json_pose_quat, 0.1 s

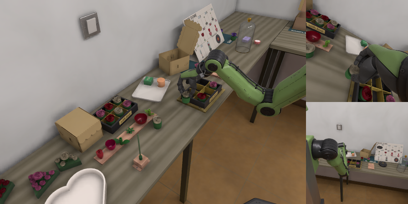R 548 -260 101, 3 4 -100, 90 -44 1, 31, tips 15 25 124, 23 70 125, 6 71 125, -10 41 60. Base. Camera 383 555 723, 29 -72 -63, -94 -35 -4
{"arm": {"position": [0.548, -0.260, 0.101], "rotation": [0.008, -0.849, -0.527, -0.023], "gripper": 0.031, "thumb": [0.015, 0.025, 0.124], "index": [0.023, 0.070, 0.125], "middle": [0.006, 0.071, 0.125], "ring": [-0.010, 0.041, 0.060]}, "base": [0.000, 0.000, 0.000]}

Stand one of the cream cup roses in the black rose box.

{"arm": {"position": [0.532, -0.298, 0.121], "rotation": [0.000, -0.886, -0.463, -0.023], "gripper": 0.029, "thumb": [0.015, 0.026, 0.124], "middle": [0.006, 0.070, 0.125], "ring": [-0.010, 0.041, 0.062]}}
